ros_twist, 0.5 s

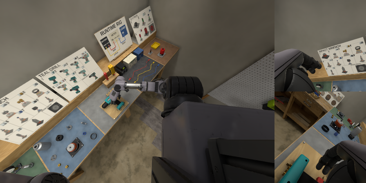R 398 -364 913, 3 -3 -100, 50 87 -1, 48, tips 15 15 124, 23 79 125, 5 78 125, -11 40 66, -27 38 59. L 621 -50 1498, 0 0 -100, -100 0 0, 96, tips 15 12 123, 26 -105 124, 5 -106 125, -16 -106 122, -40 -102 103. Base. Head -83 62. Camera 168 -63 1723, 6 -46 -89, -99 -12 0

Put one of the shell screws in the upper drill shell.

right_twist: {linear: {x: 0.000, y: 0.000, z: 0.013}, angular: {x: 0.00, y: 0.00, z: 0.00}}
right_gripper: {position: 0.050}
right_thumb: {thumb_x: -0.001, thumb_y: -0.006, thumb_z: 0.002}
right_index: {index_x: 0.000, index_y: 0.008, index_z: 0.002}
right_middle: {middle_x: 0.000, middle_y: -0.008, middle_z: -0.004}
right_ring: {ring_x: 0.000, ring_y: 0.000, ring_z: 0.000}
right_little: {little_x: 0.000, little_y: 0.000, little_z: 0.000}
left_twist: {linear: {x: 0.000, y: 0.000, z: 0.000}, angular: {x: 0.00, y: 0.00, z: 0.00}}
left_gripper: {position: 0.096}
left_thumb: {thumb_x: 0.000, thumb_y: 0.000, thumb_z: 0.000}
left_index: {index_x: 0.000, index_y: 0.000, index_z: 0.000}
left_middle: {middle_x: 0.000, middle_y: 0.000, middle_z: 0.000}
left_ring: {ring_x: 0.000, ring_y: 0.000, ring_z: 0.000}
left_little: {little_x: 0.000, little_y: 0.000, little_z: 0.000}
cmd_vel: {linear: {x: 0.000, y: 0.000}, angular: {z: 0.000}}
head: {pan: 0.00, tilt: 0.00}
